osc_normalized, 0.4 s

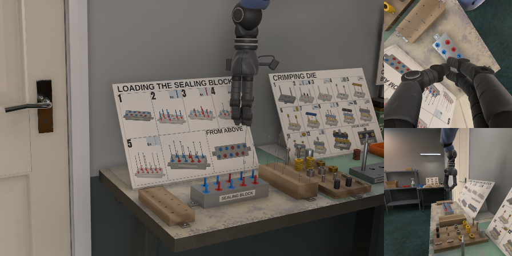R 735 -107 211, -6 8 -100, -24 97 9, 0, tips 0 -7 176, 15 6 178, -15 6 177. Base. Camera 166 1181 559, 47 -84 -26, -87 -50 3

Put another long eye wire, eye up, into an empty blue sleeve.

[0.017, 0.000, -0.089, 0.000, 0.000, 0.000, 1.00, 0.000, 0.000, 0.000, 0.000, 0.000, 0.000, 0.000, 0.000, 0.000, 0.000, 0.000, 0.000]
